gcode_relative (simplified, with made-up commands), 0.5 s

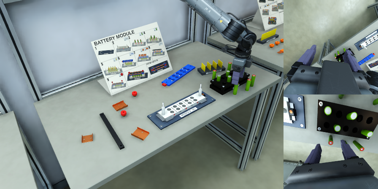R 161 -221 95, 0 0 -100, -95 32 0, 64. L 318 -39 348, 0 0 -100, 0 -100 0, 94. Base. Camera 1215 -317 747, -75 -30 -59, -31 95 -8

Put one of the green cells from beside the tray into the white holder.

T1 G91 G1 X-0.6 Y-0.1 Z-11.7 A0.0 B0.0 C0.0 S27.9
